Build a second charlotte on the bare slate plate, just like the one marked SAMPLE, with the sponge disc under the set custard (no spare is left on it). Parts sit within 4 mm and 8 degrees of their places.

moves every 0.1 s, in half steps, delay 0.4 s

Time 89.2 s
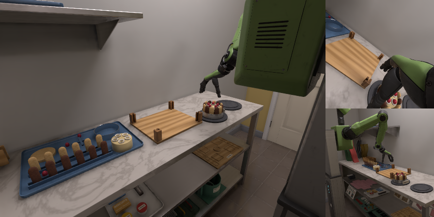C523 R563577473500600500435500576096t515488623i521606624m504606625r487607622e611465473

hold
R500494500e500494500
R500480500e500480500
R500464500e502464499
R500452500e509456498
R500446500e512454498
R502450499e504454499
R500462500e491458502
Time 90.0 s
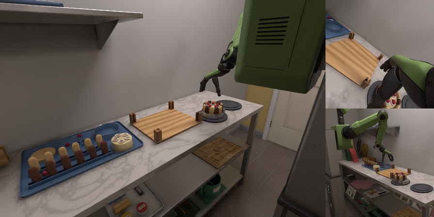C523 R562574473500600500435500576096t515488623i521606624m504606625r487607622e611463473

R500480500e491476502
hold
hold
hold
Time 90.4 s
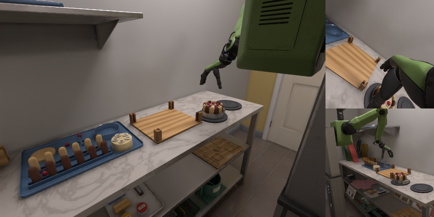C523 R563563473499600500435499576096t515488623i521606624m504606625r487607622e612454473

hold
hold
Rt500498500i500503499m500501500
Rt500492496i500510495m500506497r500503499
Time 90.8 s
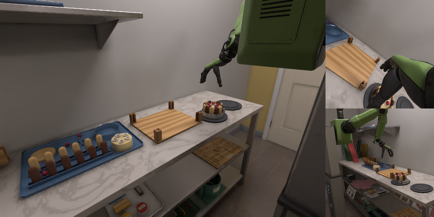C523 R563562473500600500435500576096t515488623i521606624m504606625r487607622e611451473

Rt499484491i500518489m500513492r500510495
Rt501480487i500520485m500520486r500516489
Rt500483487i500517487m500515488r500517487
Rt501490491i500510490m500512490
Rt502496495i500504495r500509493
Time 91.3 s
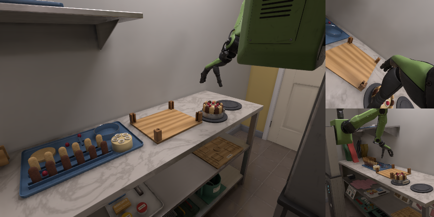C523 R563562473500600500435500576096t515485622i521609623m504608625r487607621e611451473

Rt500499498r500505496
Rt499501501i500496503m500499502r500499501
R507504515500502503500t499508508i500488510m500489509r500489509
R517512535501508504500t500512510i500488510m500488510r500488510
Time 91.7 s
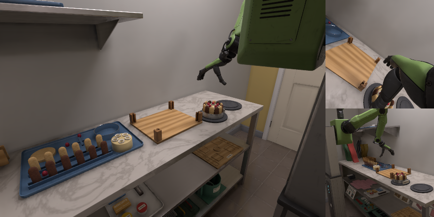C523 R563562473500600500435500576096t515465608i521629609m504627611r487625609e611451473

R536522558501512507500t500511509m500488509r500490508
R554530580500516510500t500509505i500494504m500494504
R567534593500518513500t500503503i500495502m500499500
R576536595500518513500t500492494i500498501m500499500r500499500
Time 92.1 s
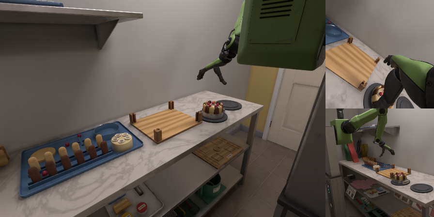C523 R563562474499600500435500576096t515466608i521626611m504628611r487626609e614451473

R584536592500518513500t500497498m500499501
R590538587499518511500
R598538578498516510500
R605538570498514510500t500504502
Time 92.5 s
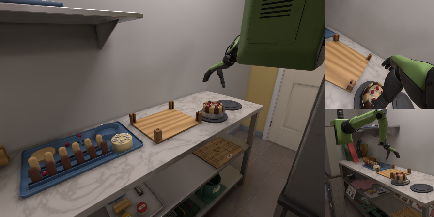C523 R573568490492600500444496583096t515478618i521615619m504616619r487616616e635463470

R612536559496514508500t500510504i500495502m500497500
R618534549495514504500t500500499i500499500m500500499
R621530536494514502500t500501500i500501500
R622528525494514499500t502498499m500502500
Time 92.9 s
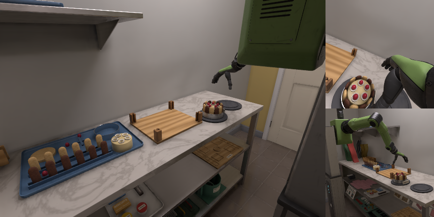C523 R592576509484599500455493589096t515475616i521615619m504616620r487616616e653477461

R627526514495514497500
R627522506493514495500
R627520496495516494500t499499500
R626520488497518493500
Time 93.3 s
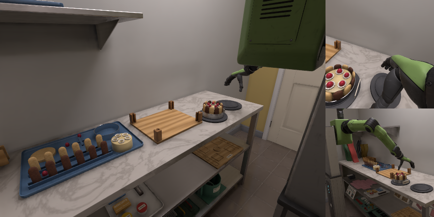C523 R617584519479598498465494593096t515479617i521613619m504615620r487616616e661486454

R625520480495518491500t498500500
R627520473497518490500
R623520468498518488500
R620520461500520487500
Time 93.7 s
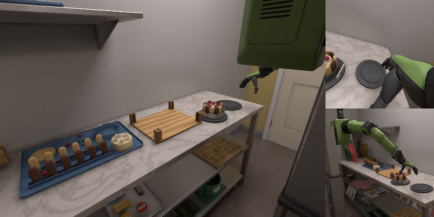C523 R644589521481598496475499597096t517479618i521615619m504616620r487616616e665491449

R617520455500522487500
R617520450503522488500
R603518453504520486500
R584516458504518489500
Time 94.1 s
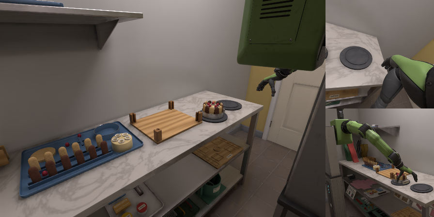C523 R671593516487599496488503599096t515479618i521615619m504616620r487616616e668496443

R559512468502512490500
R537508478502508493500
R515504490
R505502496
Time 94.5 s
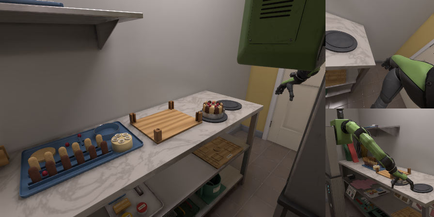C523 R696598506495600498504502600096t515479618i521615619m504616620r487616616e672502435

hold
hold
hold
B500500502
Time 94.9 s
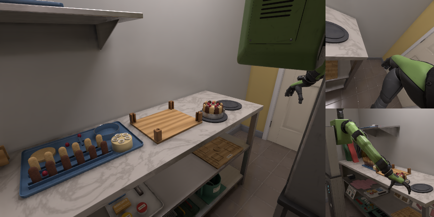C523 R706600501500600500510500599096t515479618i521615619m504616620r487616616e673505432

B500500508
B500500516
B500500523
R497498502 B500500530
B500500537
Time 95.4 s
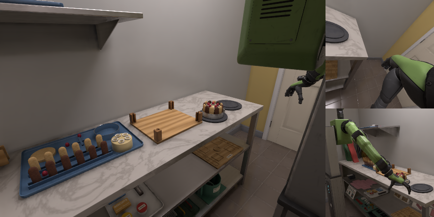C523 R705600501500600500510500599096t515479618i521615619m504616620r487616616e673505432

R497498500 B500500543
B500500549
R497500500 B500500555
B500500561
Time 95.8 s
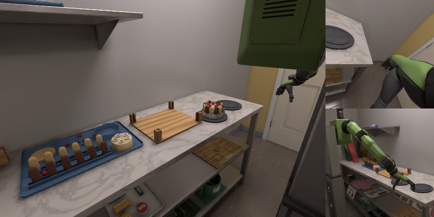C523 R694600511500600500503500600096t515479618i521615619m504616620r487616616e668505438

B500500566
R497498500 B500500570
B500500574
B500500578
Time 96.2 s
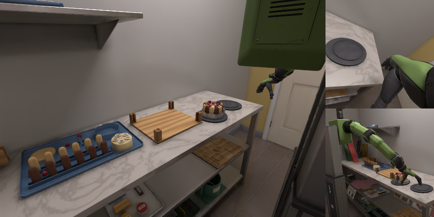C523 R668600526500600500487500599096t515479618i521615619m504616620r487616616e655505449

B500500581
B500500583
B500500584
B500500585
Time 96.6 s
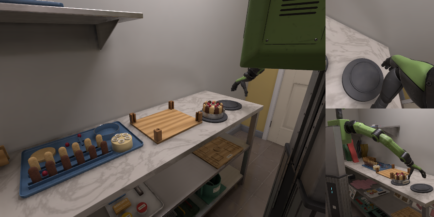C523 R630600541500600500467500594096t515479618i521615619m504616620r487616616e633505463

B500500586
B500500586
B500500585
B500500584
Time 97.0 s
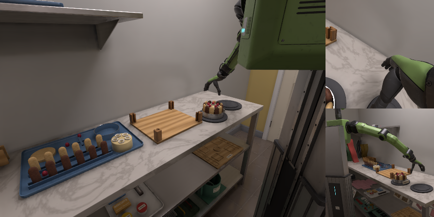C523 R582600547500600500445500583096t515479618i521615619m504616620r487616616e605505473

B500500582
B500500578
B500500575
B500500571
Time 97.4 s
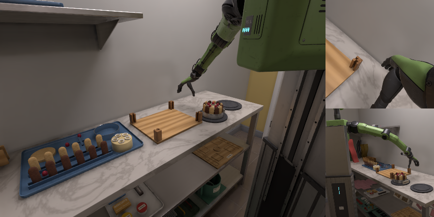C523 R533600542500600500425500567096t515479618i521615619m504616620r487616616e574505475

B500500567
B500500561
B500500556
B500500550
